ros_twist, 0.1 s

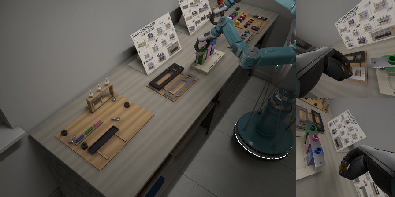R 616 -172 223, 0 0 -100, 92 39 0, 18, tips 15 31 124, 24 63 125, 6 65 125. L 616 210 223, 0 0 -100, -92 -39 0, 18, tips 15 -31 124, 23 -65 125, 6 -64 125. Base. Camera 378 1563 1139, 29 -64 -72, -91 -42 1

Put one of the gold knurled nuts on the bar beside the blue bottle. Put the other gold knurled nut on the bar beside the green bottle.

right_twist: {linear: {x: -0.025, y: 0.058, z: -0.019}, angular: {x: 0.01, y: 0.00, z: 0.26}}
right_gripper: {position: 0.003}
right_thumb: {thumb_x: 0.000, thumb_y: 0.000, thumb_z: 0.000}
right_index: {index_x: 0.000, index_y: 0.000, index_z: 0.000}
right_middle: {middle_x: 0.000, middle_y: 0.000, middle_z: 0.000}
left_twist: {linear: {x: 0.018, y: -0.042, z: -0.005}, angular: {x: 0.01, y: 0.00, z: 0.26}}
left_gripper: {position: 0.003}
left_thumb: {thumb_x: 0.000, thumb_y: 0.000, thumb_z: 0.000}
left_index: {index_x: 0.000, index_y: 0.000, index_z: 0.000}
left_middle: {middle_x: 0.000, middle_y: 0.000, middle_z: 0.000}
cmd_vel: {linear: {x: 0.002, y: 0.004}, angular: {z: 0.00}}
